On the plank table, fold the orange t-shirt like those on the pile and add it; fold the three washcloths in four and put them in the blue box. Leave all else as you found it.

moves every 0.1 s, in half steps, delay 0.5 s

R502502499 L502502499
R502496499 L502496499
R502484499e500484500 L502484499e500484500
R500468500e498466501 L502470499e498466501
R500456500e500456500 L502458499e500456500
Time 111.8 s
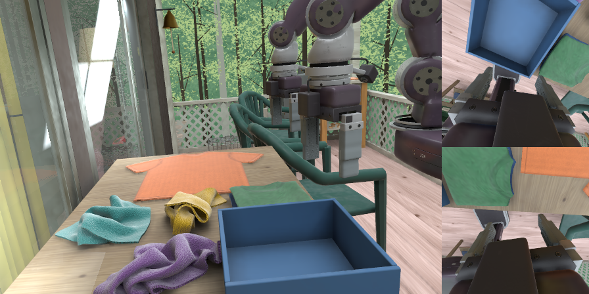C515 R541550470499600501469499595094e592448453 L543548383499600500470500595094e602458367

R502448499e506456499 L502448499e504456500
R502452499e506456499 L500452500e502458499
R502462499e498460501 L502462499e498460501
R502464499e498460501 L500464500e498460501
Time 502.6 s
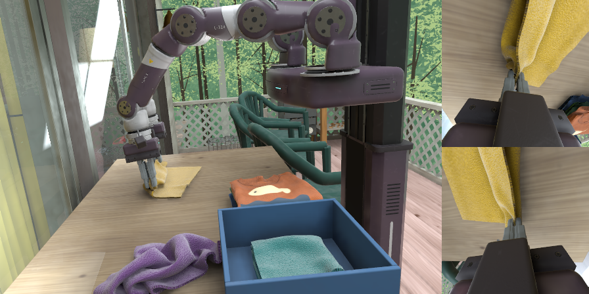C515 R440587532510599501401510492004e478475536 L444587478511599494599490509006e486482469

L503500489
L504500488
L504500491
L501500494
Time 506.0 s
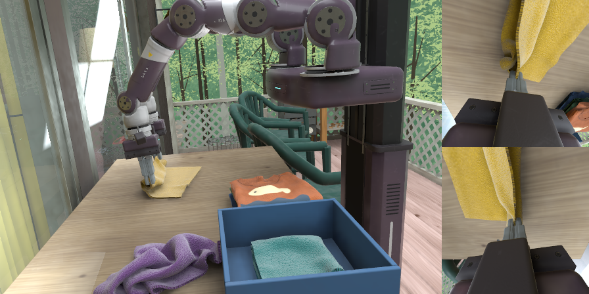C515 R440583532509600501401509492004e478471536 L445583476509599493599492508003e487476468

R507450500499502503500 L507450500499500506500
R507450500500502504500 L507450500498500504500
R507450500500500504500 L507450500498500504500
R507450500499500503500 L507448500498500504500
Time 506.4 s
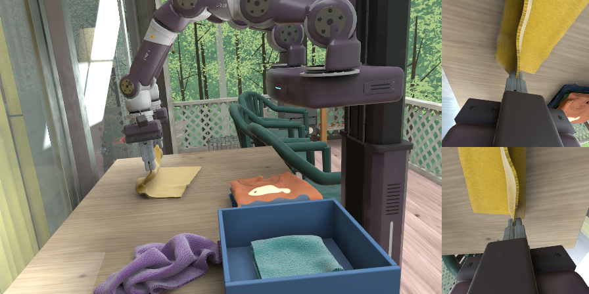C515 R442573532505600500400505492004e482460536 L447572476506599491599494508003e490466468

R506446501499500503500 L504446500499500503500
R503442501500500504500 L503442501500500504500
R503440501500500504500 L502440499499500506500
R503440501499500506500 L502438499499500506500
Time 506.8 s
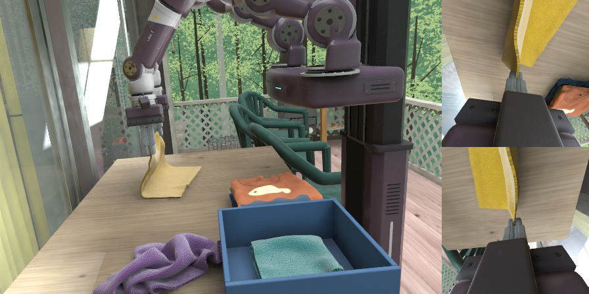C515 R443562533502600500400502492004e487450536 L448561476503599490600498508003e494455468

R503440501 L501440502
R503440501499500503500 L503442501499500503500
R500440500500500504500 L502440499499500506500
R502444499500500504500 L502444499
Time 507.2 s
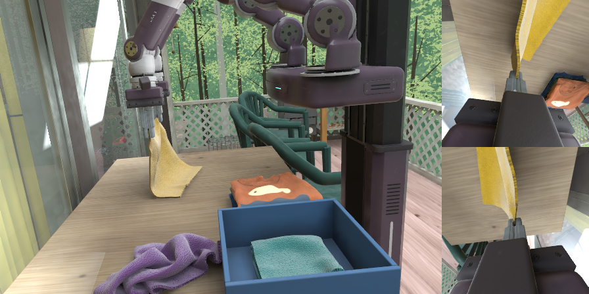C515 R444550533499600500400499492004e492441537 L449549476499599490600501508003e499446468

R502466499 L502464499499500503500
R502490499
L500502500
R500502500499502503500
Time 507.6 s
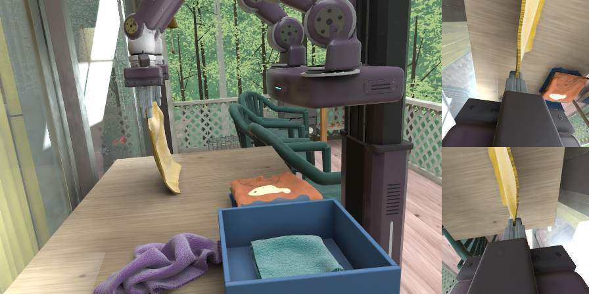C515 R444536533496600499400496492004e499433538 L449535476496599489600505508003e504438466

hold
hold
hold
hold
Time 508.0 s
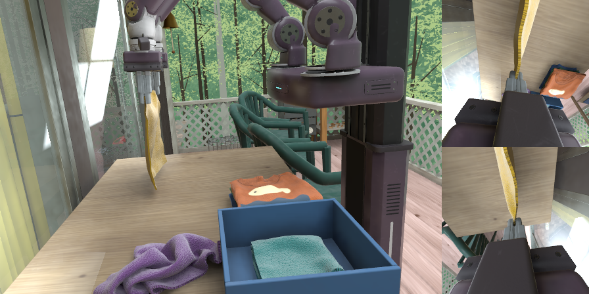C515 R444528533494600500401494491004e503429538 L449527476494599489599507508003e508434466

hold
hold
hold
hold
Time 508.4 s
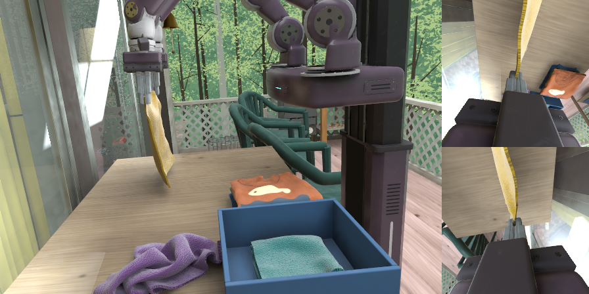C515 R444528533493600499401493492004e503429538 L449527476494599489599507508003e508434466

hold
hold
hold
hold
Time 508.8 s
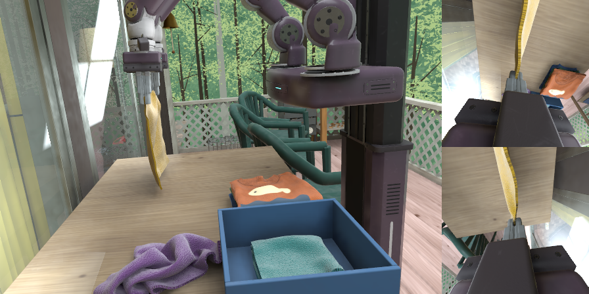C515 R444528533493600499401493492004e503429538 L449527476494599489599507508003e508434466

hold
hold
hold
hold
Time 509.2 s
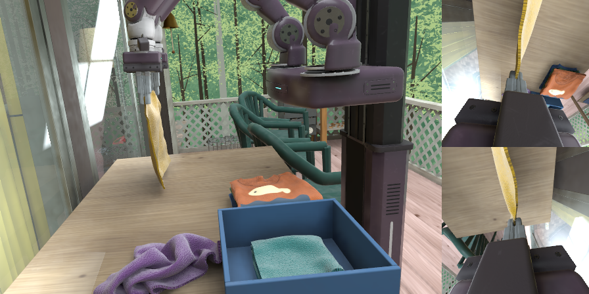C515 R444528533493600499401493492004e503429538 L449527476494599489599507508003e508434466

R502502499 L500502500
R490510499 L489512497503500501500
R478520499 L478520495504500502500
R473526498501498502500 L472526493506502501500
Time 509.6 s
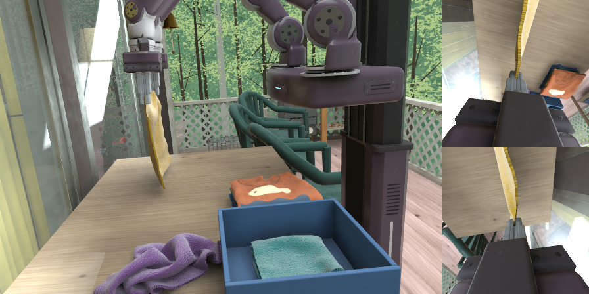C515 R444528533493600499401493492004e503429538 L449527476494599489599507508003e508434466

R477526498 L476524496506502501500
R499518498 L499518498
R522510501 L523510500
R534504502 L536504501
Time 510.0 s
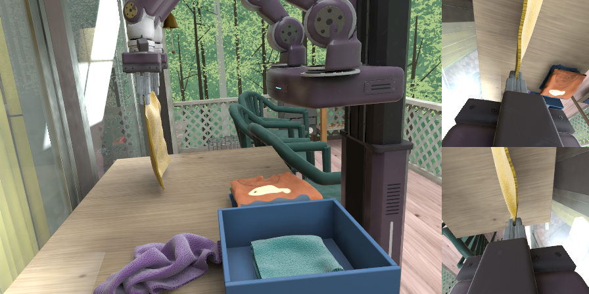C515 R443529533493600499401493492004e502430538 L448528476494599489599507508003e507435465

R537506503499500498500 L537506503
R534508502 L533508503501500497500
R532510502 L532508502
R532508502 L533508501
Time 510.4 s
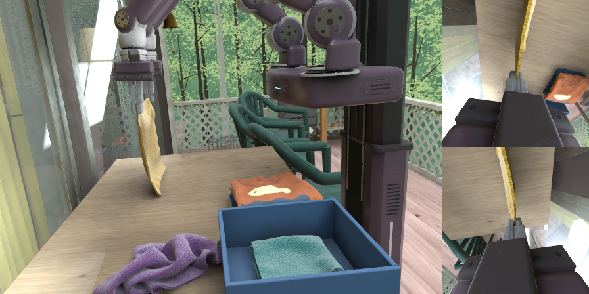C515 R439534533493600500401493491004e498434538 L443533475494600493599506508003e503439465

R534506502502500499500 L534508502
R536510501501500497500 L534512502499500498500
R536516501501502497500 L536514501501500497500
R535518504500502496500 L536518501500500496500
